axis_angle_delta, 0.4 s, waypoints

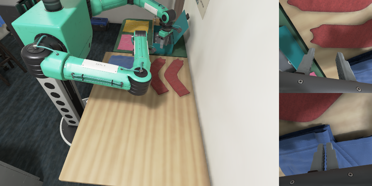R 444 117 111, -1 0 -100, -9 -100 0, 5. L 606 301 158, 0 0 -100, -58 -82 1, 44. Base. Camera 504 -701 804, -4 63 -77, 100 9 3

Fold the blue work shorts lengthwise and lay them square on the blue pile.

right position: 0.1 0.1 -5.8; rotation: 0.04 0.00 1.00 5.3; gripper: 0.0
base: 0.0 0.0 0.0
